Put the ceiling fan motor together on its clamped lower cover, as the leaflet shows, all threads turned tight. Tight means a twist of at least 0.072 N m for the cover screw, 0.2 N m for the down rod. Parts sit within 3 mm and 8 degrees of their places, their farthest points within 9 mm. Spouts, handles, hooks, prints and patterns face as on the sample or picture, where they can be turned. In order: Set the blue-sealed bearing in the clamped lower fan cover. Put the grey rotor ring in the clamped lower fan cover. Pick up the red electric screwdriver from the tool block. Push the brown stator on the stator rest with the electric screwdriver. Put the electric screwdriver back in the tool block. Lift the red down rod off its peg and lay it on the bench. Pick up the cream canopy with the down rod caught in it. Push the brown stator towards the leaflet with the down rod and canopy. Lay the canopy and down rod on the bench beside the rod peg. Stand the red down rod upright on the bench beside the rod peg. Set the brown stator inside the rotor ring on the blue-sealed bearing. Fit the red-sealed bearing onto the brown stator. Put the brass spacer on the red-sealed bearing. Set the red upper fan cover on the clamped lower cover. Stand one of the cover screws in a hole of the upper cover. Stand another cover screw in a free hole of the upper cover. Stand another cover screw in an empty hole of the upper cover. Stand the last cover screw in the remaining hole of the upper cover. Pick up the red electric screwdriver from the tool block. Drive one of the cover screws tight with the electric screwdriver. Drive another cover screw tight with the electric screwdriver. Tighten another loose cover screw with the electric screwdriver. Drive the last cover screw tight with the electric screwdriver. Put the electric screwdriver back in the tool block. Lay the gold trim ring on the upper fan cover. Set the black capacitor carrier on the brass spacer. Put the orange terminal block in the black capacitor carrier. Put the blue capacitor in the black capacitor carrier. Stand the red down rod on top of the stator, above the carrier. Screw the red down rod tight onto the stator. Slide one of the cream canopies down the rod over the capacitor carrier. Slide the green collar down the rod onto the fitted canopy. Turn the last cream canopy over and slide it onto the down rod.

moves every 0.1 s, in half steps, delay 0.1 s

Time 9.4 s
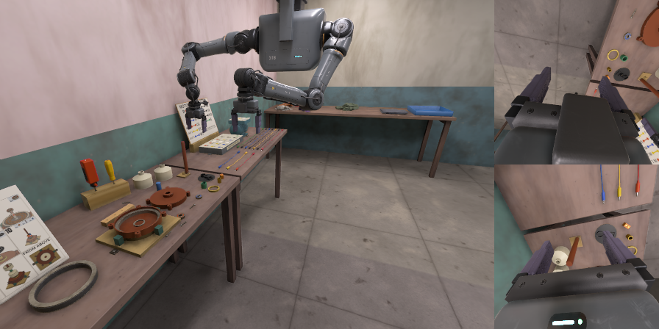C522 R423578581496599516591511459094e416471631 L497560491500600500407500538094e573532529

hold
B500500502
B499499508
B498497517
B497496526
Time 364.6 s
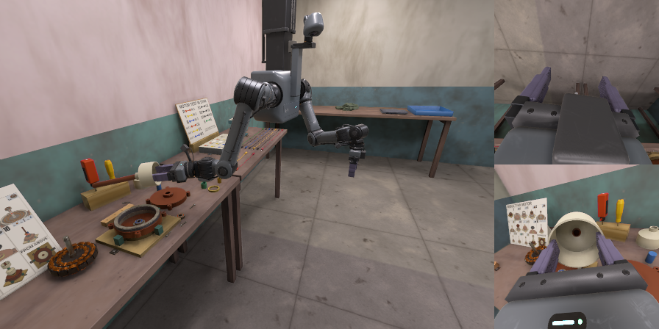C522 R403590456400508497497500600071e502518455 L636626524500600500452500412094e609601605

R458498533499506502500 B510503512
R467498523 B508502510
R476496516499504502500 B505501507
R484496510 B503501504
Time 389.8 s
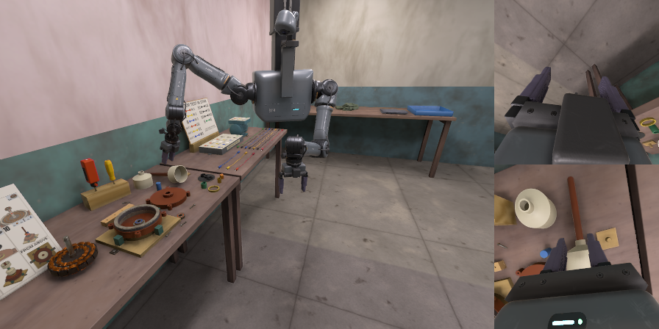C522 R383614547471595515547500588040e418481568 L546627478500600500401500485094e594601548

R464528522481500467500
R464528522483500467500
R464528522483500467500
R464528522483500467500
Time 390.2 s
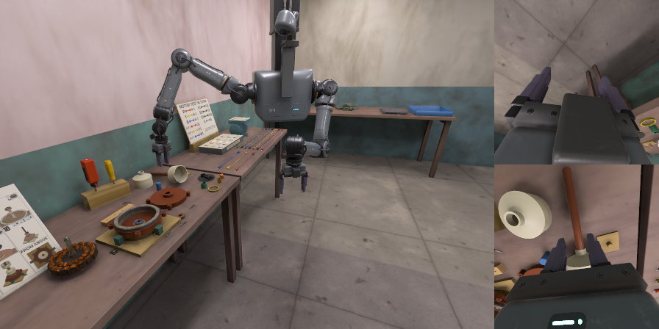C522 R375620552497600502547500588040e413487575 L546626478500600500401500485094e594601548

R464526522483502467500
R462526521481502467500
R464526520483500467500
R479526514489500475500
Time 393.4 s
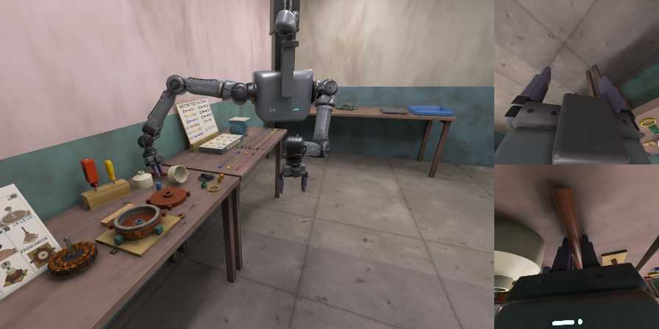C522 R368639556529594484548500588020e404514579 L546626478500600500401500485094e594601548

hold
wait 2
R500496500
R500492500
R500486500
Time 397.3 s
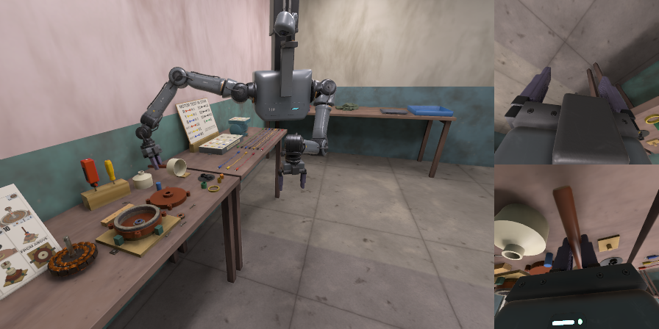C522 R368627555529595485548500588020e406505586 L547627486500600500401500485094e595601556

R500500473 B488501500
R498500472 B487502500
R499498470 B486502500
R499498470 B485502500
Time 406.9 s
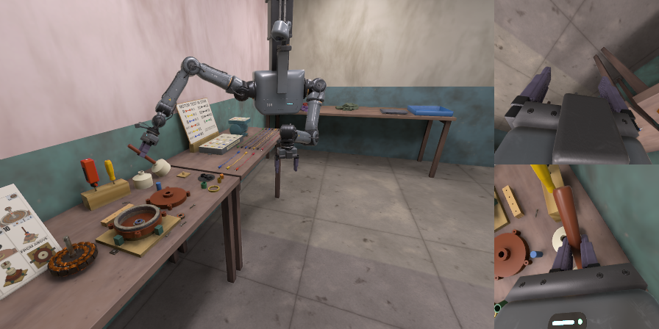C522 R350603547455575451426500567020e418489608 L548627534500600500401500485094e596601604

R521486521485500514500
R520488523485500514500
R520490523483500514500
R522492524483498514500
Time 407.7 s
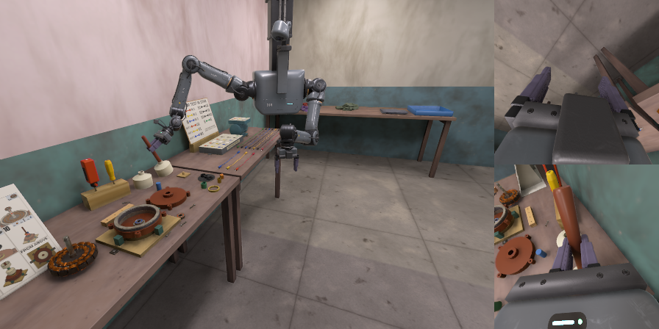C522 R359598557442549435426500567020e416490614 L548627534500600500401500485094e596601604

R522498524483500514500
R520498523483500514500
R520500523483500514500
R522502524482500515500
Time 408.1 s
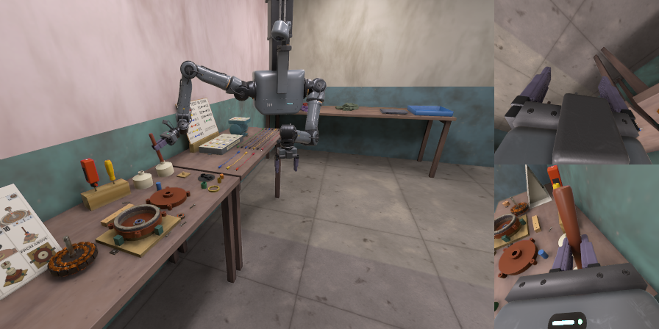C522 R364598563437534430426500567020e411499616 L548627534500600500401500485094e596601604

R521502521484500516500
R515504518488500511500
R511504512489498507500
R506500506
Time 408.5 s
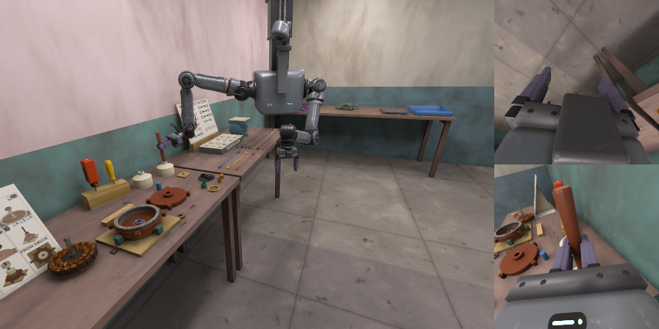C522 R368598567434521428426500567020e407512620 L548627534500600500401500485094e596601604

R503500503497500501500e496512511
Re496508513
R500500500499500502500
Re498506514
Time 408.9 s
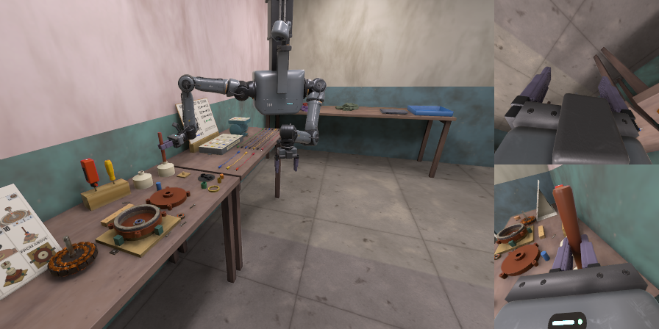C522 R369598568434518427426500567020e406514621 L548627534500600500401500485094e596601604

hold
hold
hold
R501498498
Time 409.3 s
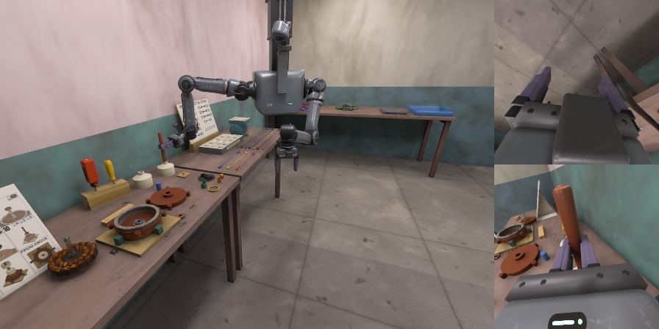C522 R369599568434518427426500567020e406514623 L548626534500600500401500485094e596601604

hold
hold
hold
R500492500
R500484500
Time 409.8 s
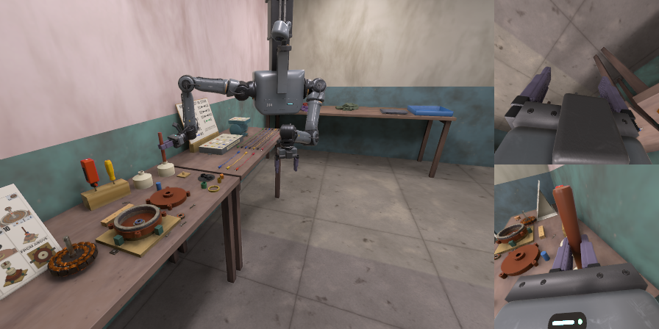C522 R369598568434518427426500567020e406513623 L548627534500600500401500485094e596601604

R498476499e503476509
R498472499e503470516
R500470500e505470518
R503472497e505472518
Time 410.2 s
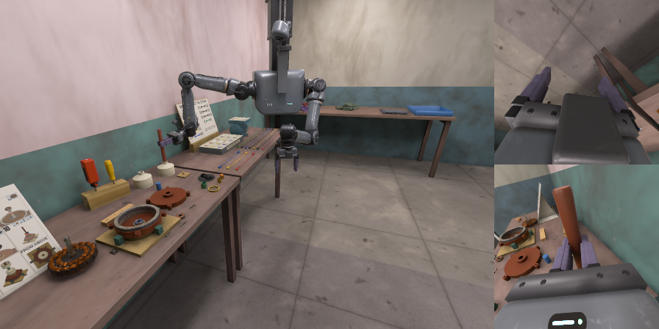C522 R369592568434518427426500567020e407507625 L548627534500600500401500485094e596601604

R511476485e505478518
R522480471
R535490455
R543498442
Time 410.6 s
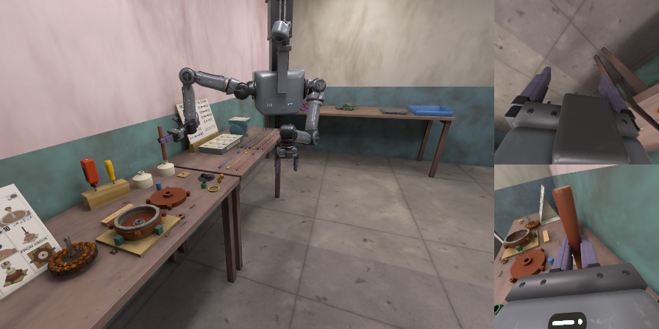C522 R374588562434518427426500567020e408505628 L548627534500600500401500485094e596601604

R547500437
R547500439
R546506441
R545514445
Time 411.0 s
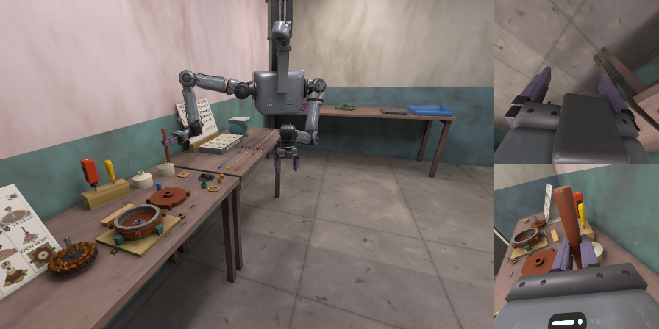C522 R384589548434518427426500567020e406511627 L548626534500600500401500485094e596601604

R538526453
R529540461
R522548469
R518552476
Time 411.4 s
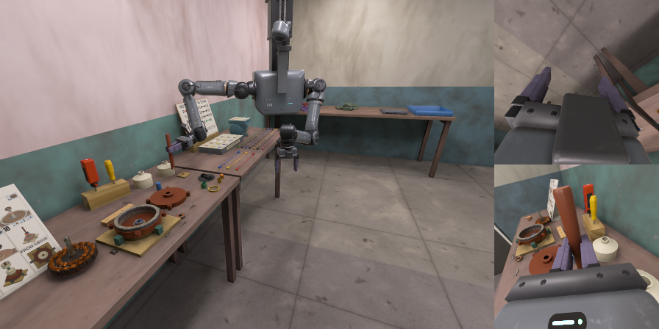C522 R391597539434518427426500567020e405527625 L548626534500600500401500485094e596601604

R511548487
R506540494
R503538499
R500536500
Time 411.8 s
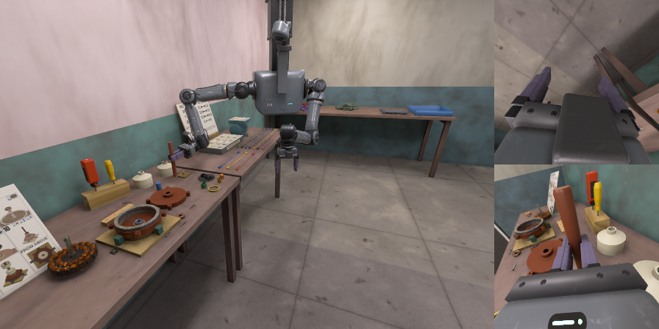C522 R392607537434518427426500567020e405538624 L548626534500600500401500485094e596601604

R500528500
R500520500
R500512500
hold
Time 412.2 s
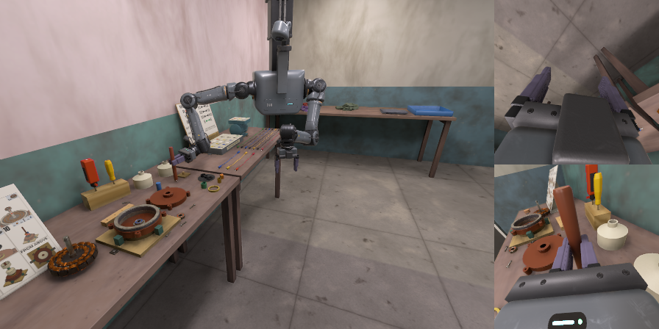C522 R393612537434518427426500567020e406543624 L548627534500600500401500485094e596601604

R498500499
hold
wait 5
R500502500
R500504500
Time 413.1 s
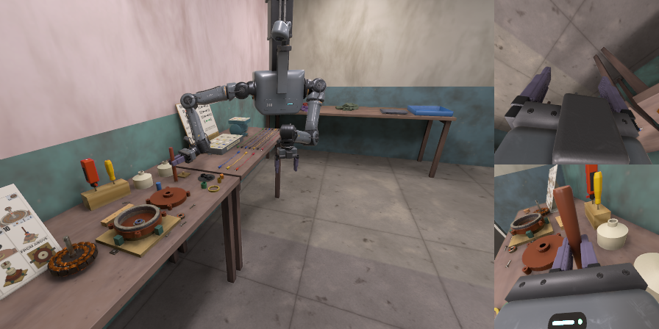C522 R392612537434518427426500567020e406543624 L548627534500600500401500485094e596601604

R500506500
R500506500
R500506500
R500506500
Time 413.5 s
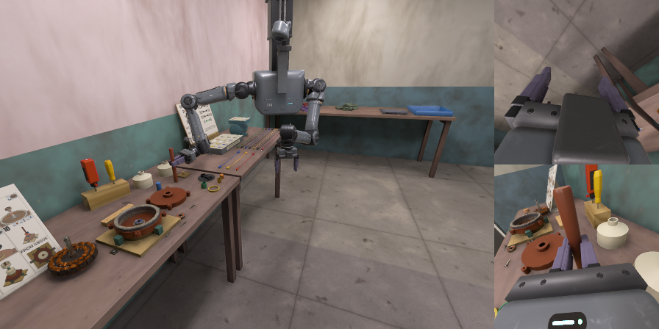C522 R392613537434518427426500567020e406544624 L548627534500600500401500485094e596601604

R500506500
R500508500
R500500500
hold
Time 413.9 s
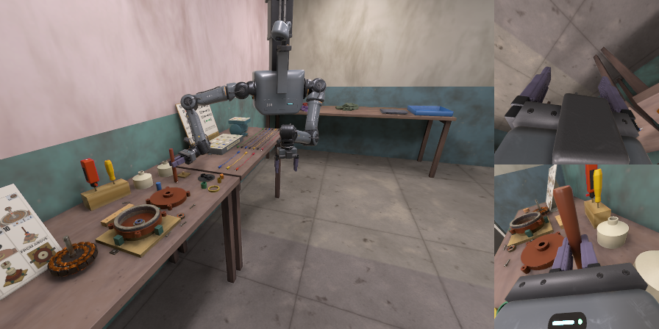C522 R392614537434518427426500567020e406544624 L548626534500600500401500485094e596601604

hold
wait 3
R500500500500500500536
hold
hold
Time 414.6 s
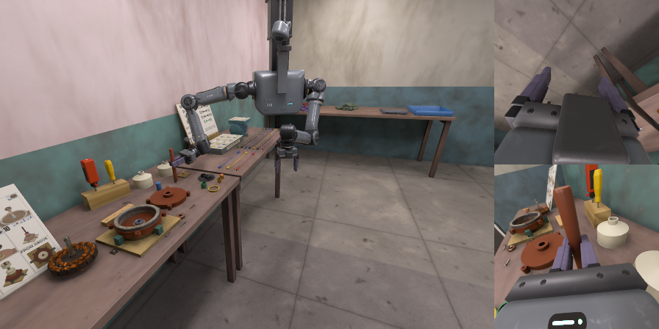C522 R392614537434518427426500567020e406544623 L548626534500600500401500485094e596601604

hold
hold
hold
hold
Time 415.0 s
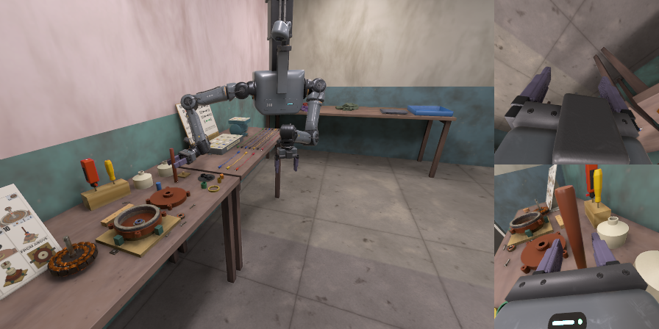C522 R392614537434518427426500567056e406544623 L548626534500600500401500485094e596601604

hold
hold
hold
Re499504508
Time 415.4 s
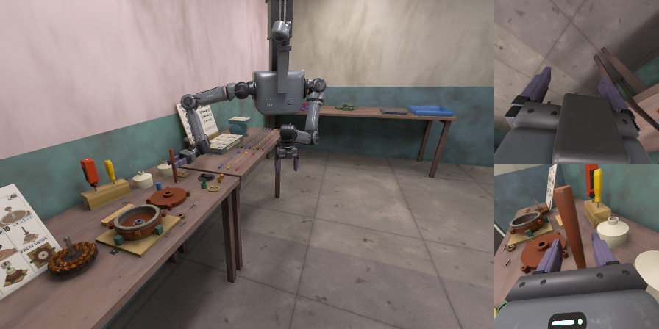C522 R392614537434518427426500567056e406544623 L548626534500600500401500485094e596601604

hold
Re500508513
Re501512517
hold
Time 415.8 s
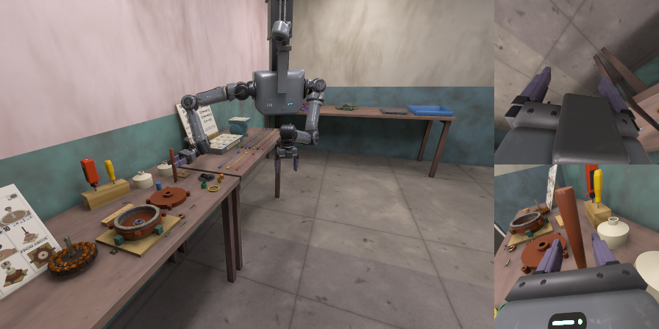C522 R392614537434518427426500567056e406546626 L548626534500600500401500485094e596601604

Re501512515
Re502514521
Re502514521
Re503518522
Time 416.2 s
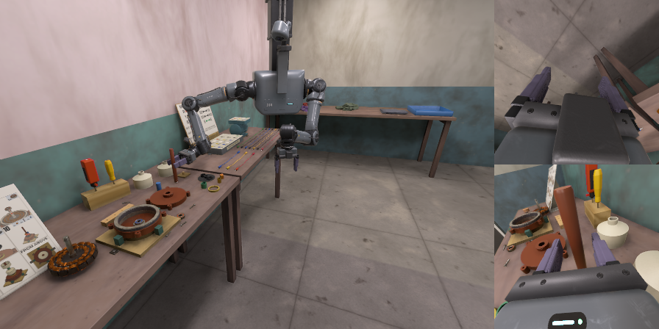C522 R392614537434518427426500567056e407549630 L548627534500600500401500485094e596601604

Re505520525
Re505522529
Re508526534
Re513534540
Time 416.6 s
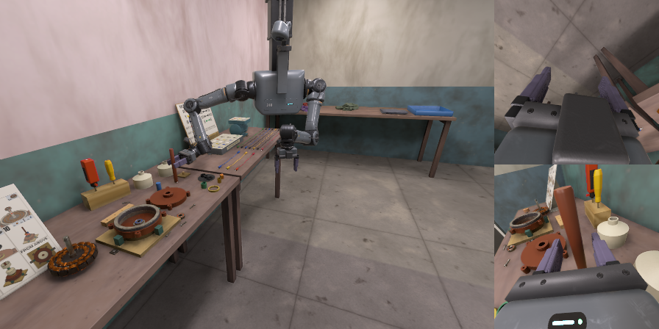C522 R392614537434518427426500567056e408553637 L548626534500600500401500485094e596601604

Re515538545
Re519540546
Re525544548
Re531550548
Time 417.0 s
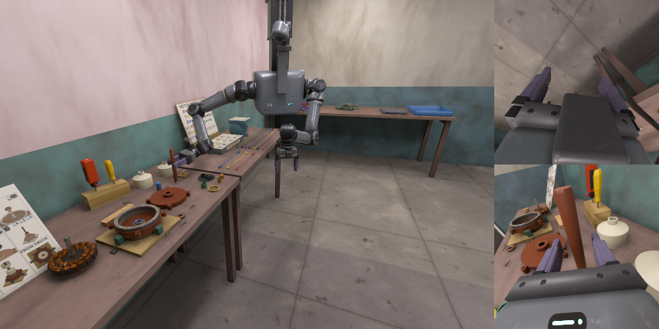C522 R392614537434518427426500567056e412562647 L548626534500600500401500485094e596601604

Re536552545
Re539552542
R501498503e538546537
R506492508e523524528
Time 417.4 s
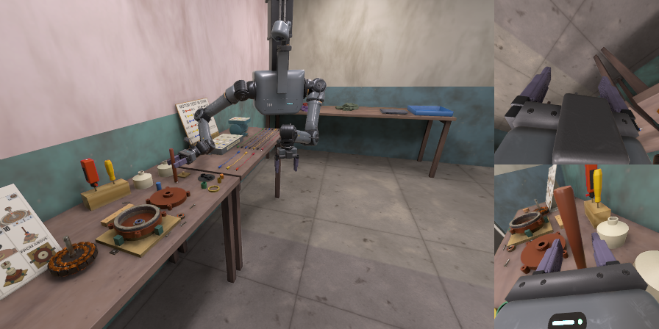C522 R392614537434518427426500567056e421574656 L548627534500600500401500485094e596601604

R514484515
R521474521
R522470524
R520476523
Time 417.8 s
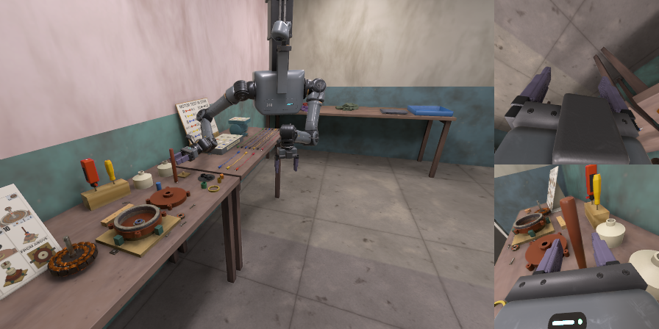C522 R396608542434518427426500567056e421572661 L548626534500600500401500485094e596601604

R515482518
hold
hold
hold
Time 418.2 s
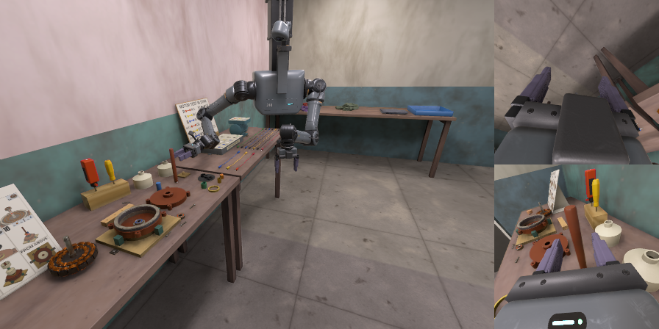C522 R398606544434518427426500567056e421571663 L548626534500600500401500485094e596601604

R500500500
R502494501500500500488
R502474501
R499450497
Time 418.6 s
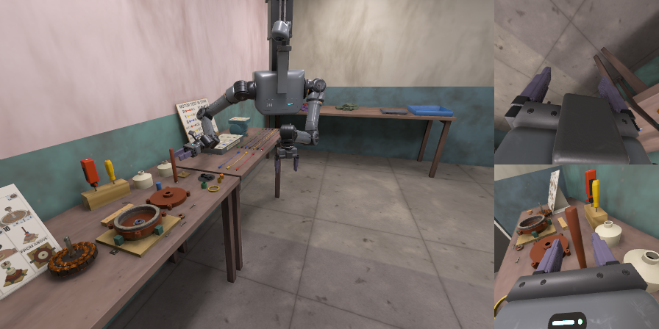C522 R399604544434518427426500567056e421570663 L548627534500600500401500485094e596601604

R498422493
R495406484501500498500e497482516
R489412461e494492494
R482428438e481490462
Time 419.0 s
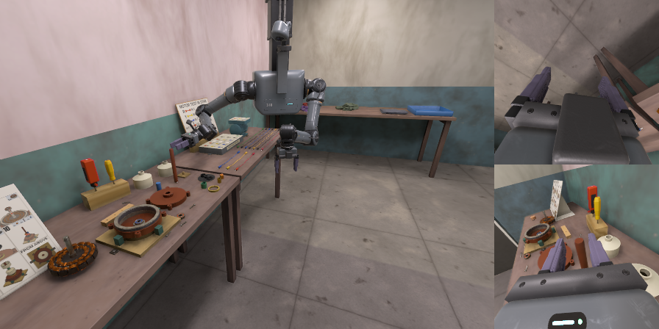C522 R397586540434519427426500567044e419566664 L548627534500600500401500485094e596601604

R477448415500498500500
R475470414
R483506442
R494532473503500499500
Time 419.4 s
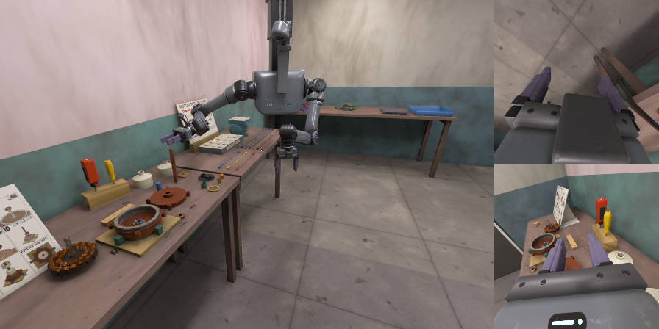C522 R392579523434519427426500567044e414564650 L548626533500600499401500485094e596601604

R501526492
hold
R498502499
hold
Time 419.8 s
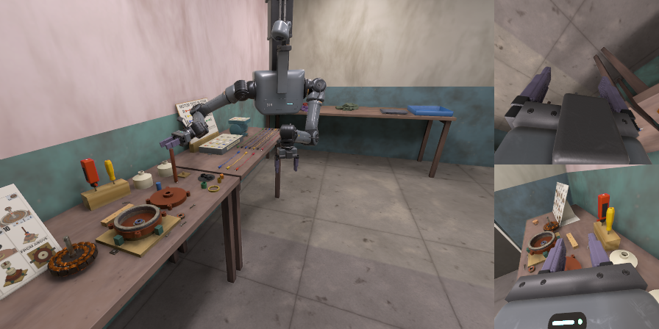C522 R392582522435520427426500567044e413564649 L548626534500600500401500485094e596601604

B500500501
B503498507
B508495518
B513492531
